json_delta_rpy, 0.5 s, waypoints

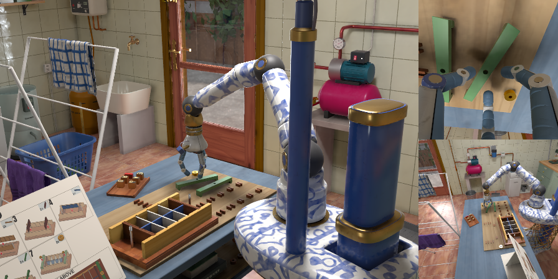R 577 -12 61, -1 -1 -100, 98 -18 -1, 45, tips 0 -30 147, 26 15 147, -26 15 147. Base. Camera -812 1000 785, 75 -58 -33, -62 -78 -2

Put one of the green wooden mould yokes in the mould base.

{"arm": {"position": {"x": 0.2, "y": -0.2, "z": -24.5}, "rotation": {"roll": 0.0, "pitch": -0.1, "yaw": 0.0}, "grip": 0.21, "thumb": {"thumb_x": 0.0, "thumb_y": 5.5, "thumb_z": 0.0}, "index": {"index_x": -5.5, "index_y": -3.0, "index_z": 0.0}, "middle": {"middle_x": 5.0, "middle_y": -3.0, "middle_z": 0.0}}}
